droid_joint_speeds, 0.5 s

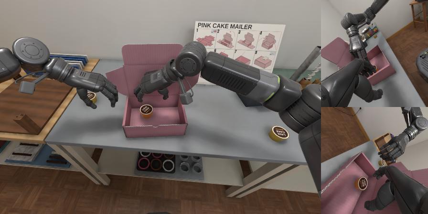R joints 91 29 -76 96 84 -59 -31, 548 3 883, 34 0 -94, 0 100 0, 76, tips 15 1 124, 23 92 125, 6 92 126, -10 40 66, -22 39 59. L joints 110 53 -102 92 134 -60 -61, 508 176 896, 1 -14 -99, -4 99 -14, 52, tips 15 -13 124, 21 -80 125, 4 -81 125, -13 -81 121, -27 -83 109. Torso joints 184. Base. Head -3 39. Camera 160 -2 1264, 66 -4 -75, -5 -100 1

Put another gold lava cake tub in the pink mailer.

[-0.07, 0.64, 0.13, 0.39, 0.20, -0.05, -0.16, 0.21, 0.000, 0.000, 0.000, 0.000, 0.000, 0.000, 0.000, 0.000, 0.000, 0.000, 0.000, 0.000, 0.000, 0.000, 0.000, 0.00, 0.00, 0.00, 0.00, 0.00, 0.00, 0.00, 0.46, 0.000, 0.000, 0.000, 0.000, 0.000, 0.000, 0.000, 0.000, 0.000, 0.000, 0.000, 0.000, 0.000, 0.000, 0.000, 0.001, 0.000, 0.000, 0.000, 0.00, 0.00]
